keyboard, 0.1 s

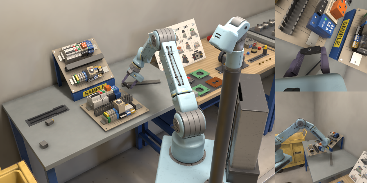R -104 998 1612, -63 75 -22, -78 -60 18, 47. Base. Camera 1089, -2 55 83, 100 3 0

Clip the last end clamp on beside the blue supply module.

> a2 k3 e2 x10
